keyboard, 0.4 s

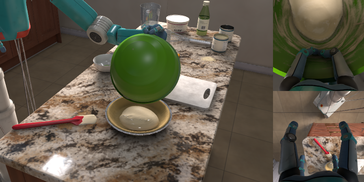R -469 367 758, 0 100 0, 93 0 38, 126, tips 0 -73 123, 72 0 123, 0 72 123, -72 0 123. L 48 322 819, -29 -40 -87, 63 60 -49, 1, tips 0 7 118, 8 0 121, 0 -8 123, -8 0 122. Camera 598, 2 54 84, 100 -3 0

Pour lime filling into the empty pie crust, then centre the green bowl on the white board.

L> a16 r16 s40 i15 l6 x1
